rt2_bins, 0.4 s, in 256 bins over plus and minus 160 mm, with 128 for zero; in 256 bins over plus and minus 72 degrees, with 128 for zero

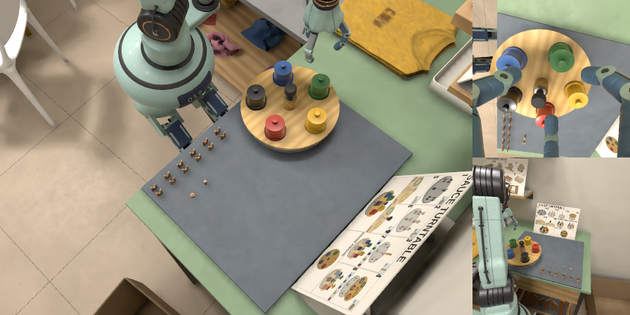R 358 191 248, 0 0 -100, 95 -30 0, 73, tips 0 -45 147, 39 23 147, -38 22 147. Base. Camera 797 -463 1171, -36 27 -89, 71 70 -7

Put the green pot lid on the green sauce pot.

0 119 129 145 128 128 128 123 128 128 128 128 128 128 128 128 128 128 128 128
